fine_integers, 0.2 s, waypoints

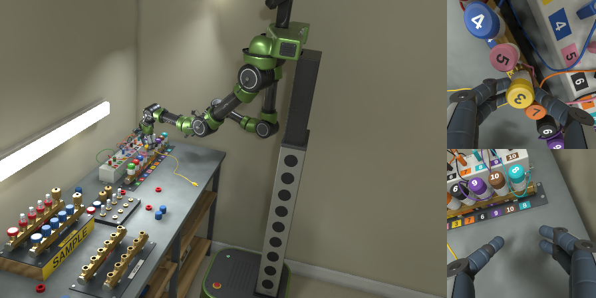R 500 -274 142, 57 0 -82, -14 -98 -10, 50, tips 0 -34 146, 12 33 147, -12 33 147. L 662 -42 120, -8 -1 -100, 82 -57 -6, 28, tips 0 22 144, 12 -22 145, -12 -22 145. Base. Camera -161 1931 1119, 18 -89 -41, -96 -24 10
49953,-27408,14203,-29341,2553,-9233,4994,0,-3393,14553,1152,3332,14679,-1152,3289,14669,66189,-4224,12004,-27520,-14510,1141,2753,0,2229,14415,1152,-2238,14515,-1151,-2230,14517,0,0,0

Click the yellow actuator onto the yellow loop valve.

49949,-27398,14208,-29349,2550,-9235,5002,0,-3326,14548,1151,3268,14670,-1152,3321,14723,66276,-4041,11606,-27887,-14681,924,1261,0,-1167,12718,1152,939,12994,-1152,946,12994,0,0,-1
